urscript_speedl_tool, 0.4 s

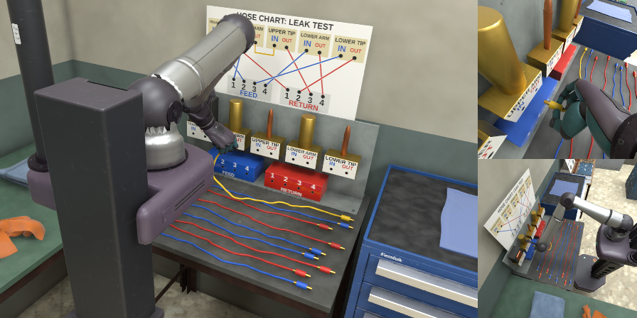R -19 669 1325, 0 90 44, 93 17 -33, 3, tips 18 34 106, 18 58 108, 6 45 62, -11 42 56, -22 42 51. Base. Camera 802, 2 47 88, 100 -5 0

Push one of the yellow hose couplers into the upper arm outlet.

speedl(in_tool([0.029, 0.030, 0.039, -0.04, 0.01, 0.14]), a=5)
rq_move(255)
set_thumb([0.000, 0.000, 0.000])
set_index([0.000, 0.000, 0.000])
set_middle([0.000, 0.000, 0.000])
set_ring([0.000, 0.000, 0.000])
set_little([0.000, 0.000, 0.000])
set_base([0.000, 0.000, 0.000])
